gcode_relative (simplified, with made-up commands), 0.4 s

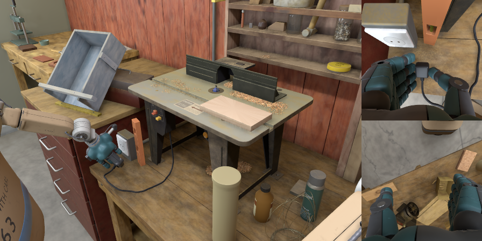R 663 -241 309, 0 0 -100, 0 100 0, 156, tips 0 -96 181, 43 93 184, 14 93 184, -14 93 184, -43 93 184. L 307 696 77, 40 28 -87, 48 -87 -6, 32, tips 0 31 179, 43 -27 183, 14 -27 183, -14 -27 183, -43 -27 183. Camera 306 -434 869, 24 84 -48, 95 -30 -5

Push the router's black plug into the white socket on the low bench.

T1 G91 G1 X-0.5 Y-0.3 Z0.2
T2 G91 G1 X-9.8 Y13.3 Z27.5 A7.2 B-15.6 C-13.6 S17.2
